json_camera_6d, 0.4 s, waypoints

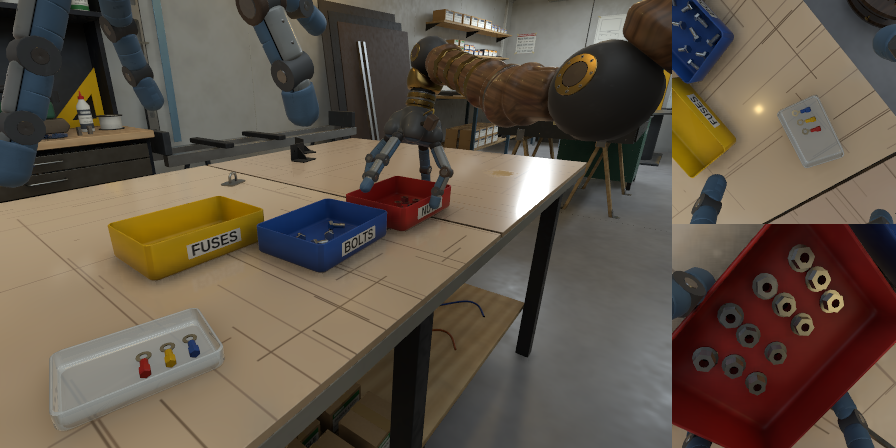R 139 -70 837, -20 96 18, -75 -26 61, 143, tips 0 -84 179, 129 0 171, 0 79 179, -129 0 171. L -104 -105 315, 22 78 58, 78 22 -59, 183, tips 0 101 179, 146 0 158, 0 -102 179, -145 0 159. Camera 280, -1 -94 -35
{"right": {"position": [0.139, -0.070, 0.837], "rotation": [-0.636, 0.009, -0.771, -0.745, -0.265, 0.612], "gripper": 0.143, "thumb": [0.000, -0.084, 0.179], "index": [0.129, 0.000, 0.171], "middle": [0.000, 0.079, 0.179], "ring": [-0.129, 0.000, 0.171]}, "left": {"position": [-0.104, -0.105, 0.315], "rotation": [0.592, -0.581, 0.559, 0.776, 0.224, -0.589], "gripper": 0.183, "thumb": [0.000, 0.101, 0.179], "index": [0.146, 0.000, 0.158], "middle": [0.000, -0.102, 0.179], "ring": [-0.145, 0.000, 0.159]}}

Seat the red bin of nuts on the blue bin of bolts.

{"right": {"position": [0.141, -0.114, 0.822], "rotation": [-0.778, -0.048, -0.627, -0.582, -0.323, 0.747], "gripper": 0.128, "thumb": [0.000, -0.054, 0.176], "index": [0.127, 0.000, 0.173], "middle": [0.001, 0.037, 0.171], "ring": [-0.127, 0.000, 0.173]}, "left": {"position": [-0.103, -0.105, 0.315], "rotation": [0.592, -0.581, 0.558, 0.776, 0.226, -0.589], "gripper": 0.176, "thumb": [0.000, 0.099, 0.179], "index": [0.147, 0.000, 0.158], "middle": [0.000, -0.097, 0.179], "ring": [-0.145, 0.000, 0.158]}}
